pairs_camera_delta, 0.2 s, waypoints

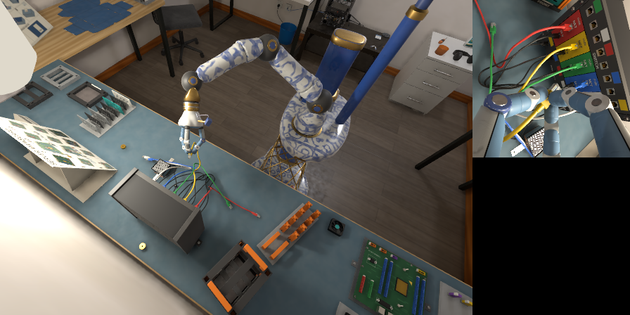R -175 -26 832, -6 98 19, -92 2 -40, 6, tips 0 -13 146, 5 3 142, -13 7 147. Base. Camera 953, 7 -52 -85

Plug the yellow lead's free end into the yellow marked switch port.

position x=-44 y=+12 z=-16 rotation rx=-1.9 ry=+7.1 rz=+7.9 grip=-6 thumb thumb_x=+0 thumb_y=+12 thumb_z=-6 index index_x=-5 index_y=-3 index_z=-4 middle middle_x=+16 middle_y=-13 middle_z=-11 | base forward=+0 left=+0 turn_left=+0.0
